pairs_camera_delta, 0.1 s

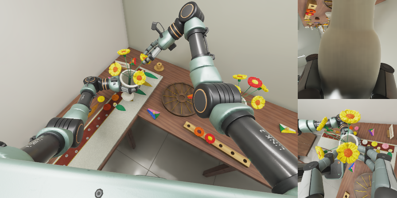R -11 -182 630, -69 47 55, 13 -67 73, 46, tips 0 -31 145, 12 32 146, -12 32 146. L -62 -90 758, 99 -8 11, -12 -90 42, 42, tips 0 34 143, 12 -22 143, -12 -28 144. Base. Camera 823, 0 -55 -84

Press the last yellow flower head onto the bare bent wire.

R: position x=-11 y=+10 z=+6 rotation rx=+0.5 ry=+1.2 rz=-0.9 grip=-15 thumb thumb_x=+0 thumb_y=+33 thumb_z=-13 index index_x=+0 index_y=-29 index_z=-10 middle middle_x=+0 middle_y=-29 middle_z=-9 | L: position x=+3 y=-5 z=-3 rotation rx=+0.0 ry=-0.5 rz=+0.3 grip=-15 thumb thumb_x=+0 thumb_y=-31 thumb_z=-9 index index_x=+0 index_y=+16 index_z=-4 middle middle_x=+0 middle_y=+25 middle_z=-8 | base forward=+0 left=+0 turn_left=+0.0
